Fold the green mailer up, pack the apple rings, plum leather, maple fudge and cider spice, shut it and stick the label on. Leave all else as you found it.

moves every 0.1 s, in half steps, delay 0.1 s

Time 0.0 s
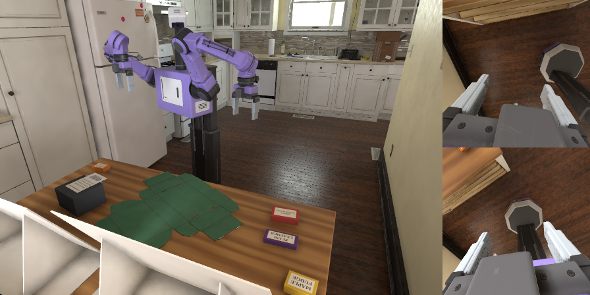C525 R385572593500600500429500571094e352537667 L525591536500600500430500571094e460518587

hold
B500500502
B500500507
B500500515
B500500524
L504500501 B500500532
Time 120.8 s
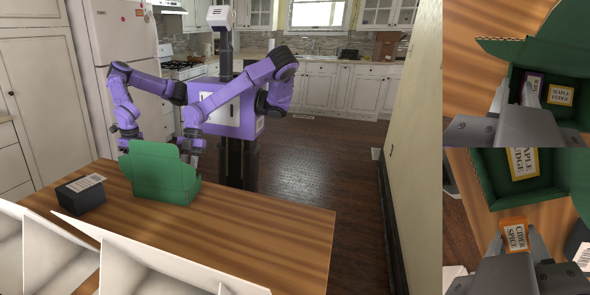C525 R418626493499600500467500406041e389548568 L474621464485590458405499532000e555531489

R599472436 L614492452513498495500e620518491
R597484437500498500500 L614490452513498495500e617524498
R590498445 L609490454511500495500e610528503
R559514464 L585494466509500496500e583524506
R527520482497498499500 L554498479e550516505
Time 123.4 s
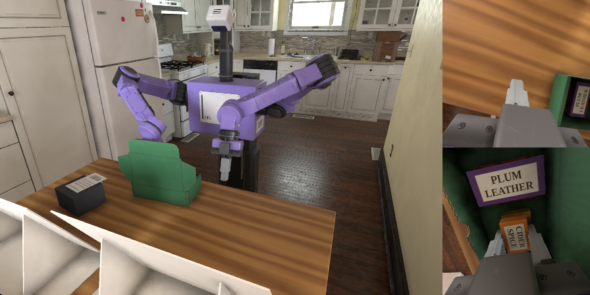C525 R439637480500600500469500405041e401552549 L501618452489594467405499531000e583537489

hold
R500500500500500500509 L485504511500524500500
R498494501 L472508521500550500500
R491460504 L462512527498568501500e516538480
R482426508499504498500 L460514530498570501500e515542479
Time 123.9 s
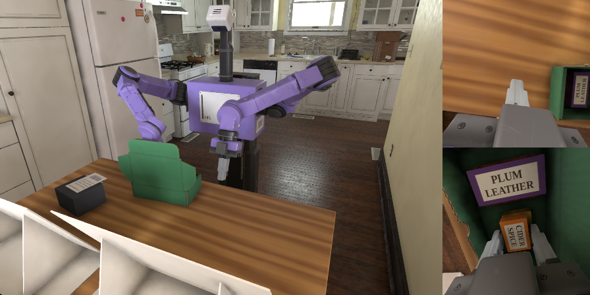C525 R439636480500600500469500405050e401551549 L497620455481594471415499553000e585540488

R474424511494522496500 L460514530499570503500
R467448514489544494500 L461512532499570503500
R459476515483558492500 L461512532499570503500
R451488517483562492484e467486560 L461514532499570503521
R447494518483562490500e466492562 L461514532498570501500e491538478
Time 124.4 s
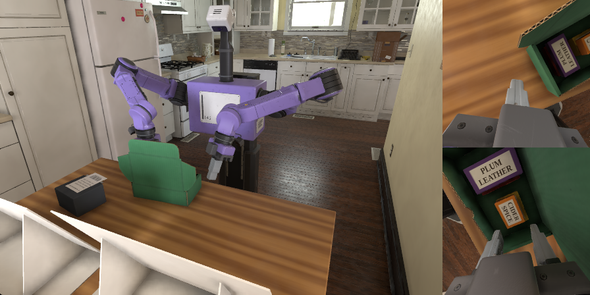C525 R431624483503599490441493420038e395544561 L488623462467593485456499590003e586548483

R443494520483562490478e468494563 L463514531498570501540
R443496520483562490500e475492563 L463512531499572503500
R441496521483562492484e478494561 L466512532499572503521
R441496520483562492500e482494560 L466512532499570503500
R441496521483562492500e484494559 L469514530499566503500
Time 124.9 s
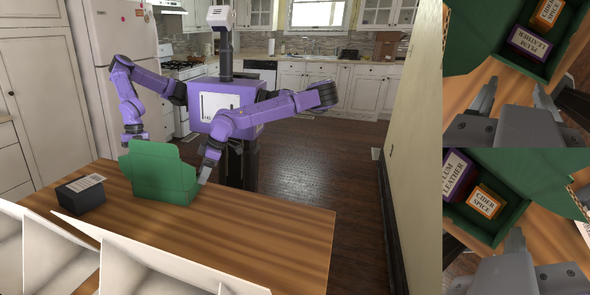C525 R417623487502597475409491459000e389543576 L480626469463593504511500599064e581556478

R440496521483562492500e487494557 L479524522500546500500
R441496520483562492500e490496554 L489532511500522500500
R444494517483562492500 L497534503
R448494511483562492500 L500528500
R454492494483556492500 L502520499
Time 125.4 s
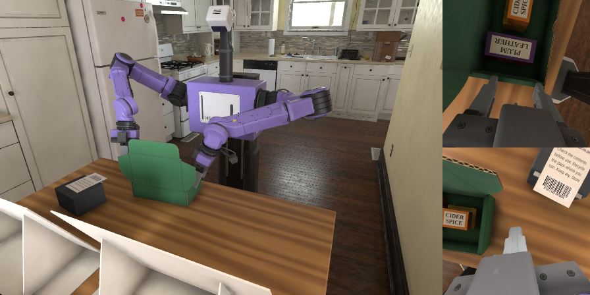C525 R404622492493593463400496509000e387542588 L476631472464592512531500595064e577560475

R462490473486548493500
R483488433492532497500e519484448
R502486408
R515488413
R514492440
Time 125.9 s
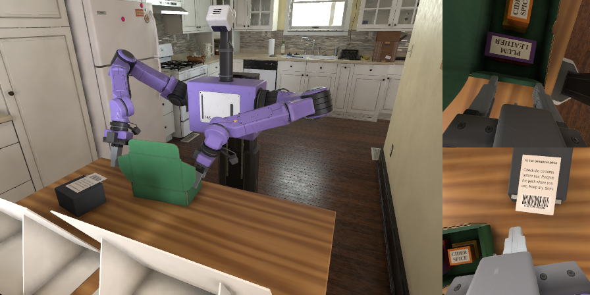C525 R401619479486591460405499532000e392538576 L476631472463592512531500595064e578561475

R509496470499498498500
hold
hold
hold
hold
hold
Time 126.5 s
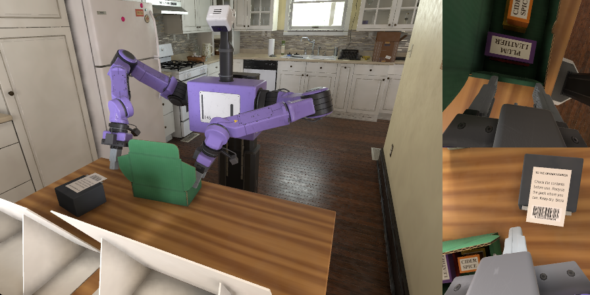C525 R402619475487590459405500531000e393539574 L476631472463592512531500595064e578561475

R500502496
hold
hold
R498502496
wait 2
R509502492
R521502487500498500500
R526502489
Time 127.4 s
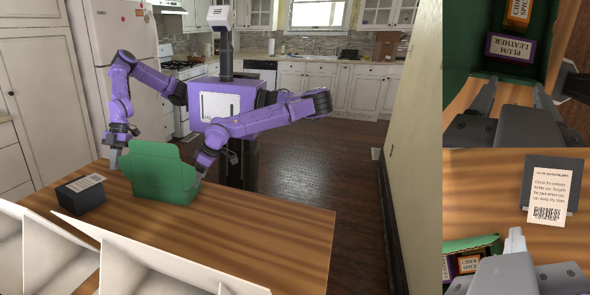C525 R403619474487590459405500531000e394538572 L476631472463592512531500595064e578561475

R520502496
R516502506
R519504514
R521502519
R525502522e498494516
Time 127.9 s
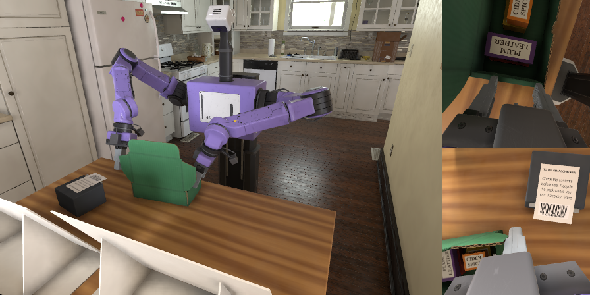C525 R407619476487590459405500531000e395536573 L476631472463592512530500595064e578561475

R529504522
R535504522
R542504517
R545502509
R547504504
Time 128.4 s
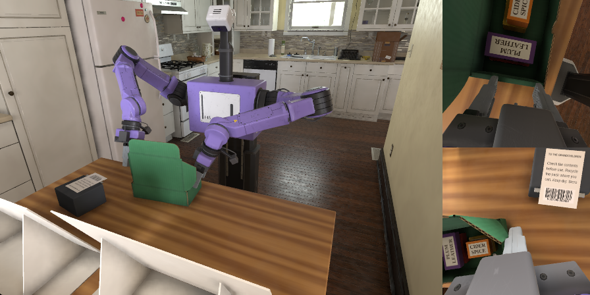C525 R414619481487590459405500530000e397533575 L476631472463592512530500595064e578560475

R548502499
R544502497e519490483
R538502493e516494480
R531502485e515498479
R525502476e517498473
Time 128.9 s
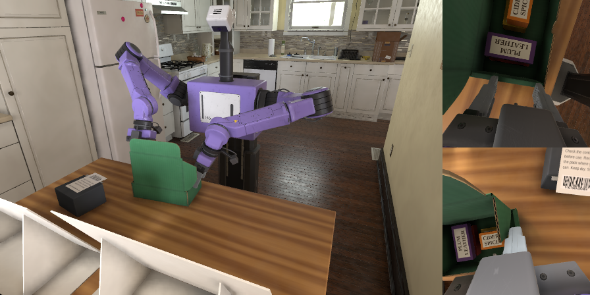C525 R424619481487590459405500530000e401531571 L477631472463592512530500595064e578561476

R521502472e516500471
R516502467e514502472
R510502463e512506471
R505502461e509510470
R500502459e507512471
